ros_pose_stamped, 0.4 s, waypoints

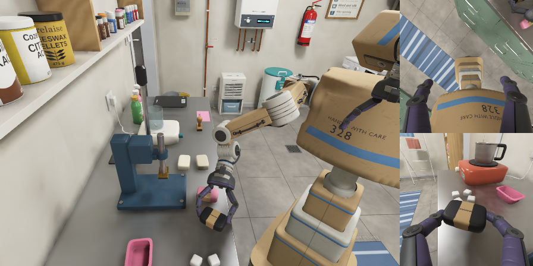R 606 -265 73, 82 40 -42, 44 -90 0, 72, tips 0 -47 146, 0 41 146. L 300 4 356, 6 2 -100, -1 -100 -2, 126, tips 0 75 146, 0 -74 147. Camera 962 -17 663, -63 -55 -55, -67 74 3
right_pose: {position: {x: 0.6057, y: -0.2646, z: 0.0734}, orientation: {x: -0.820, y: -0.191, z: -0.526, w: 0.122}}
right_gripper: {position: 0.0719}
right_thumb: {thumb_x: 0.0000, thumb_y: -0.0471, thumb_z: 0.1458}
right_index: {index_x: 0.0000, index_y: 0.0415, index_z: 0.1463}
left_pose: {position: {x: 0.2998, y: 0.0038, z: 0.3559}, orientation: {x: -0.999, y: 0.003, z: -0.031, w: 0.012}}
left_gripper: {position: 0.1261}
left_thumb: {thumb_x: 0.0000, thumb_y: 0.0745, thumb_z: 0.1461}
left_index: {index_x: 0.0000, index_y: -0.0740, index_z: 0.1466}

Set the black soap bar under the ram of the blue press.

right_pose: {position: {x: 0.5611, y: -0.4113, z: 0.0677}, orientation: {x: -0.842, y: 0.009, z: -0.539, w: -0.004}}
right_gripper: {position: 0.0574}
right_thumb: {thumb_x: 0.0000, thumb_y: -0.0094, thumb_z: 0.1374}
right_index: {index_x: 0.0000, index_y: -0.0101, index_z: 0.1273}
left_pose: {position: {x: 0.2993, y: 0.0037, z: 0.3555}, orientation: {x: -0.999, y: 0.003, z: -0.030, w: 0.012}}
left_thumb: {thumb_x: 0.0000, thumb_y: 0.0744, thumb_z: 0.1461}
